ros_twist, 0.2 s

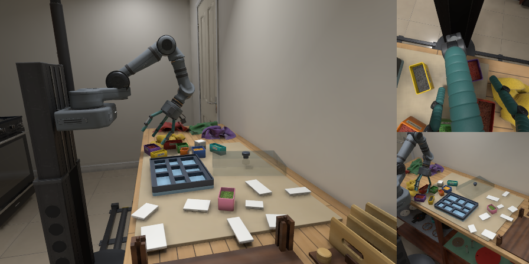R 331 78 99, -63 -13 -76, -66 60 45, 117. Base. Camera 358 -1137 396, 17 96 -23, 98 -18 -3

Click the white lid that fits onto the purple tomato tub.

twist: {linear: {x: -0.001, y: 0.002, z: 0.037}, angular: {x: 0.00, y: 0.00, z: 0.00}}
gripper: {position: 0.117}
cmd_vel: {linear: {x: 0.000, y: 0.000}, angular: {z: 0.00}}
